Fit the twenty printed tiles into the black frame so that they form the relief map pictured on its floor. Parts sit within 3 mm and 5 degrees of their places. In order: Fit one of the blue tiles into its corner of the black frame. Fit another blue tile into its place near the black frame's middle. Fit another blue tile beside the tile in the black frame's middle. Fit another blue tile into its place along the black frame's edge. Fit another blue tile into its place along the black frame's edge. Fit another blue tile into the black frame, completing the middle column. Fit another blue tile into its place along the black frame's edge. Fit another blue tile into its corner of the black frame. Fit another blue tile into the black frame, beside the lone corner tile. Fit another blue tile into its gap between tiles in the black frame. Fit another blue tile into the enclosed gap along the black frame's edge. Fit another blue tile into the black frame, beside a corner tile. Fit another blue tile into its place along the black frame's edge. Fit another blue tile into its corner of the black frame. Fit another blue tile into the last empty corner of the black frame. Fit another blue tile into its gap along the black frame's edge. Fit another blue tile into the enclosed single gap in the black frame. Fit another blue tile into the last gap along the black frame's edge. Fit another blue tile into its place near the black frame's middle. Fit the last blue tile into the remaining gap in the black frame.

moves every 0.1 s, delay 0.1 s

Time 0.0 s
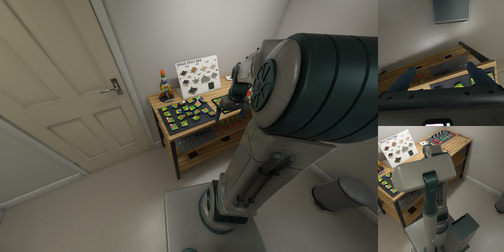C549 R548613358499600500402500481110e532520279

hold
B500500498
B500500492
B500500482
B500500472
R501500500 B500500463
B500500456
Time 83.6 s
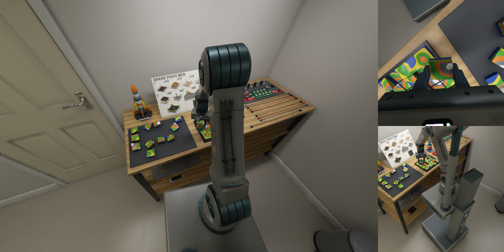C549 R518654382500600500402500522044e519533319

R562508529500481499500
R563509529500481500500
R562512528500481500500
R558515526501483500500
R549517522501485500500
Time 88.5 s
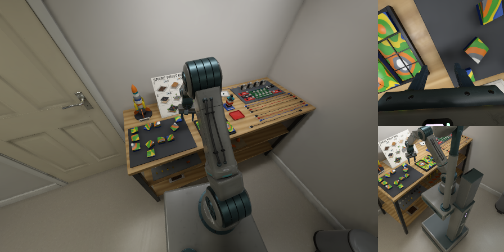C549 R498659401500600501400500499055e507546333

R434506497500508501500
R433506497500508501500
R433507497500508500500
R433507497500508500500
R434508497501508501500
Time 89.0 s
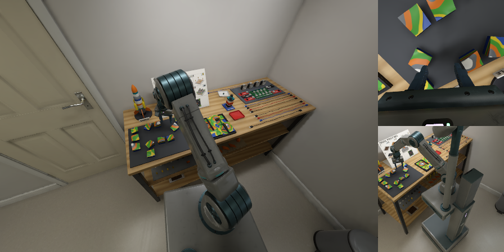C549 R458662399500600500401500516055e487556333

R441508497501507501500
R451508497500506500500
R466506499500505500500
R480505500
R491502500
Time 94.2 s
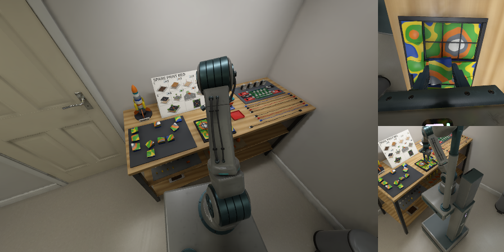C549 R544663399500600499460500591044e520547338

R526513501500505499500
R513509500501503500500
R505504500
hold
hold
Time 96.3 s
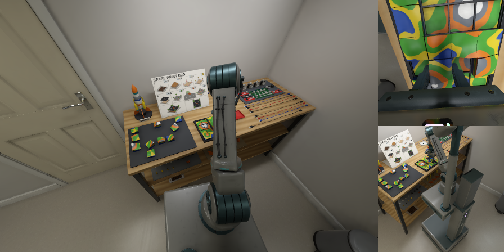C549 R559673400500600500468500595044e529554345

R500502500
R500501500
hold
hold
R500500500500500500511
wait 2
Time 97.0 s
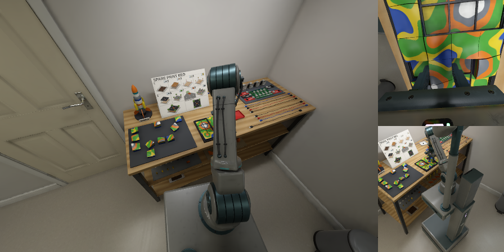C549 R559674400500600500468500595049e529555345

hold
R500498500
R500492500
R500486500
R500483500
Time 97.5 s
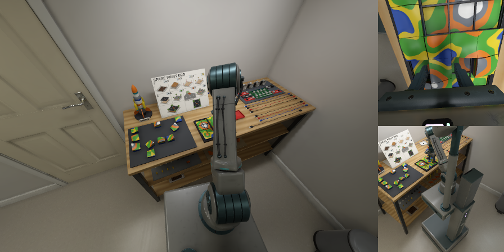C549 R559673400500600500468500595055e529554345

R498484499
R493485498
R483488495
R469491491
R457494487500499500500
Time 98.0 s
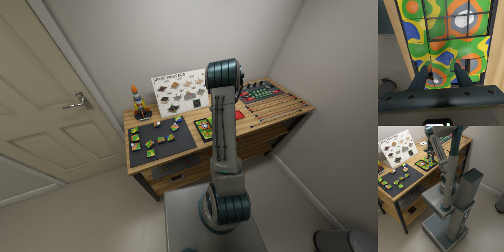C549 R554665399500600500468500595055e526549340

R446496484
R439498482500499500500
R437500481
R437502481500499500500
R437503481
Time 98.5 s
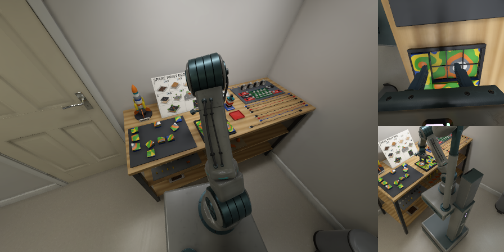C549 R523663389500600500467500594055e511542331

R437503482500499500500
R437504482
R437504481500499500500
R437505481
R440504482500499501500
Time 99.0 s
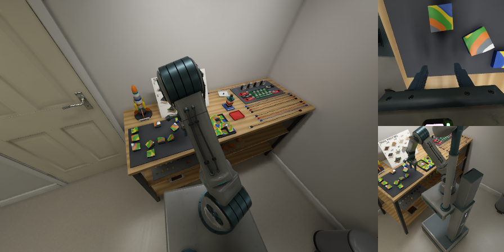C549 R489665379500600500465500594055e495542321

R448504485
R460503488500499500500
R473503492
R485501496
R494500498
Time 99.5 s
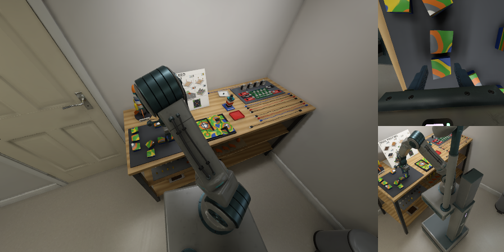C549 R466667373500600500464500593055e483545315

hold
hold
hold
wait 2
R501502500
R501505500
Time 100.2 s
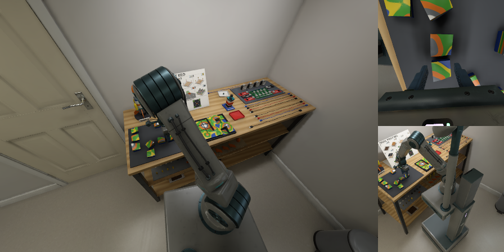C549 R465667373500600500464500593055e482545315

R500506500
R500506500500499500500
R500505500
R500505500
R500506500
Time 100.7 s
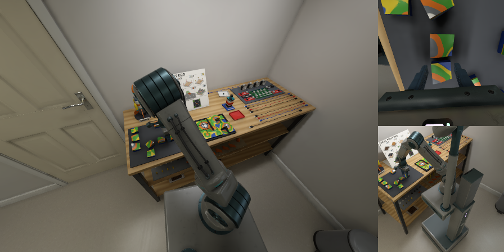C549 R466670373500600500463500593055e482546316

R500506500
R500506500
R500505500
R500505500
hold
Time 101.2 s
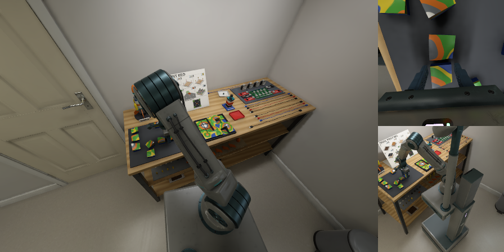C549 R465673373500600500463500593055e481548318

hold
hold
R501500500500500500460
R500500500500500500460
R500500500500500500490
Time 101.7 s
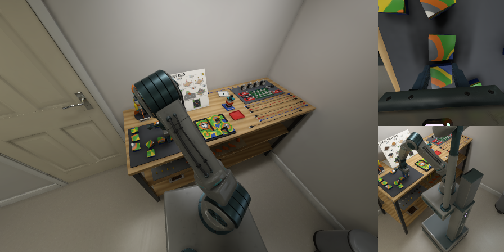C549 R466674373500600500463500593044e481548318

R500500500500500500490
R500499500500500500490
R500496500
R502492500500499500500
R508489501500496500500
R517487502500493500500
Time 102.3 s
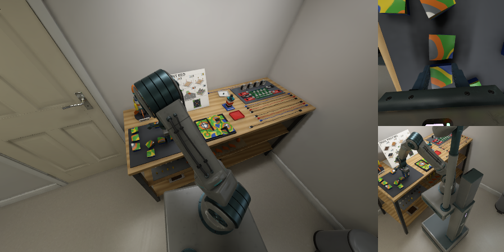C549 R466672373500600500462500593044e481547318

R531487504499487500500
R543487505499481500500
R556488506499476500500
R563489507500472500500
R566491508500471501500
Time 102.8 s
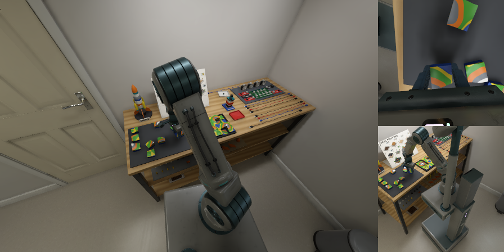C549 R485666375500600500438500578044e495540319

R566493508499471500500
R566495508499470500500
R566497507500470500500
R566499507500471500500
R566501507500471500500
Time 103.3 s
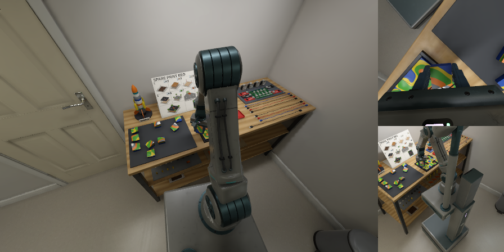C549 R520662379499600500406499534044e519536323

R565503507500470500500
R563505507500471500500e536508509
R556507506500475500500e532510510
R544509505500480500500
R530509504500487500500
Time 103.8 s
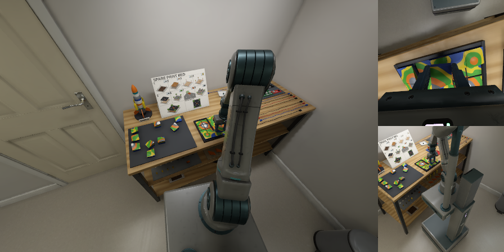C549 R554664382499600499402499482044e539539328

R517508502500492500500
R507504501
hold
hold
hold
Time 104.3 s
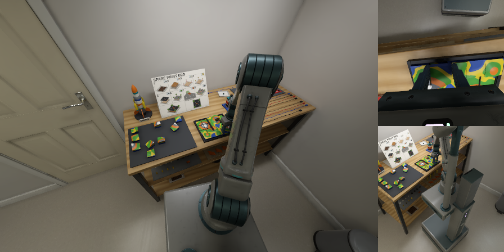C549 R563667383499600499405499468044e545542331

hold
R500501501
R502502503
R503502505501500499500
R503502505
R501503503
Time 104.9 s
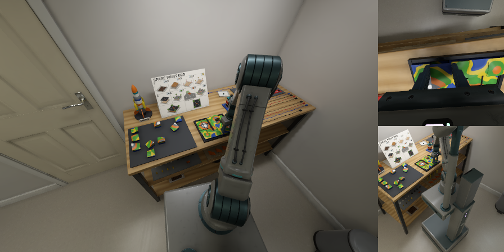C549 R564668385500600500405500468044e545542331

R501505502
R501506501
R500505500
R500503499
hold
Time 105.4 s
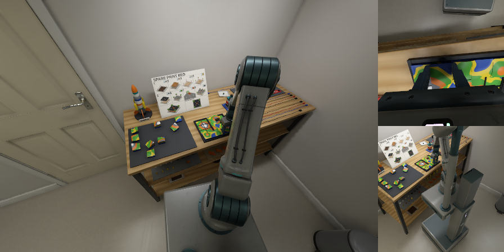C549 R564671385500600500405500468044e546544333

R500500500
hold
R500500500
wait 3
R500500500500500500510
R500500500500500500508
hold
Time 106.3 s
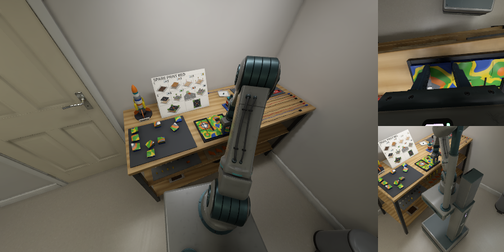C549 R564671385500600500405500468054e546544333

R500498500
R500496500
R500496500
hold
R500500500500501500500
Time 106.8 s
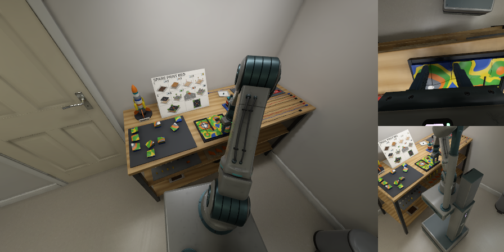C549 R564670385500600500405500468052e546544333

hold
R500500500500500500503
R500499500
R500497500
R495496500500501500500
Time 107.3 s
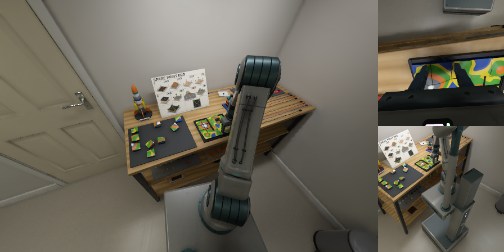C549 R564669385500600500405500469055e546543333

R488496501500503500500
R475496501500507500500
R462496501500510500500
R449496501500514500500
R438496502500517500500
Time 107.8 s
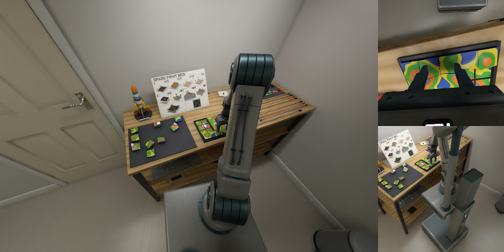C549 R554667386500600500402500478055e539542332

R433497503500518500500
R431498502500518500500
R432498502500518500500
R432498502500518500500
R432498502500519500500
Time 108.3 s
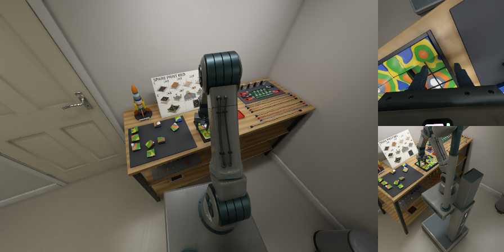C549 R522666387500600500400500508055e517541330

R432498502500519500500
R432499503501518500500
R433500502501518500500
R432500502500519501500
R432501502500519501500
